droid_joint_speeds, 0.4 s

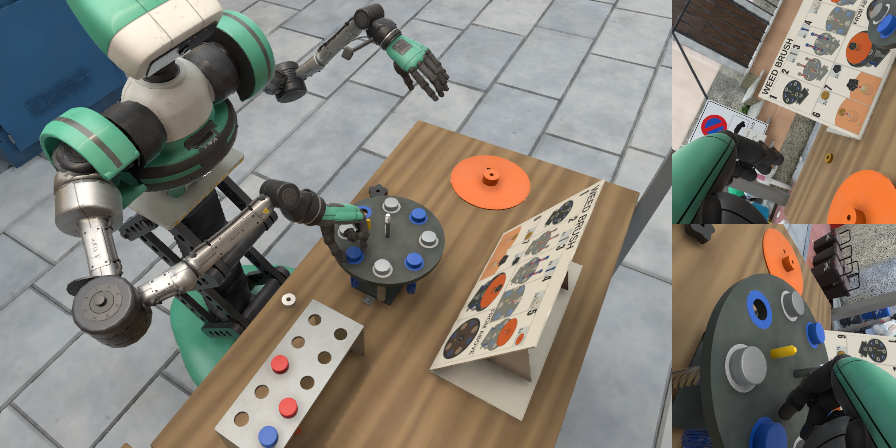R joints 80 42 -78 121 52 -61 3, 477 -10 166, 41 -14 -90, 32 95 0, 25, tips 15 19 124, 15 75 126, 6 43 74, -10 41 63, -22 40 58. L joints -7 39 51 127 72 -77 -39, 419 450 253, 47 17 -87, -80 51 -33, 96, tips 15 12 123, 21 -106 124, 4 -106 125, -13 -107 122, -28 -104 102. Torso joints 244. Base. Camera 805 -538 966, -37 54 -76, 86 51 -5

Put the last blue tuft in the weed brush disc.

[0.13, 0.37, 0.14, 0.13, 0.29, -0.02, -0.12, 0.74, 0.000, 0.000, 0.000, 0.000, 0.000, 0.000, 0.000, 0.000, 0.000, 0.000, 0.000, 0.006, 0.002, -0.001, 0.004, 0.00, 0.00, 0.00, 0.01, 0.00, 0.00, 0.01, 0.00, 0.000, 0.000, 0.000, 0.000, 0.000, 0.000, 0.000, 0.000, 0.000, 0.000, 0.000, 0.000, 0.000, 0.000, 0.000, -0.001, 0.000, 0.000, 0.000]
